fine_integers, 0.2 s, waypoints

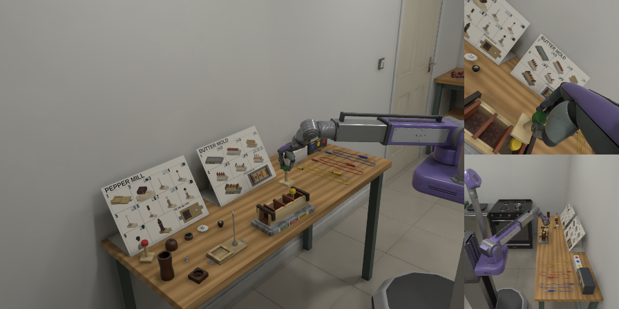R 568 536 1094, 1 0 -100, 100 -10 1, 21, tips 14 30 122, 21 66 123, 3 65 122, -8 31 78, -18 32 71. Base. Camera -353 1833 1865, 63 -66 -40, -74 -67 -5
56832,53568,109430,23226,21050,15,2059,1446,3012,12227,2084,6602,12324,306,6540,12242,-826,3123,7783,-1842,3182,7060,0,0,0

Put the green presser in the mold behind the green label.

56138,58852,109812,23377,20987,78,535,1702,4550,11667,2047,6093,12309,413,6127,12150,-830,3105,7738,-1808,3203,7102,2,11,0
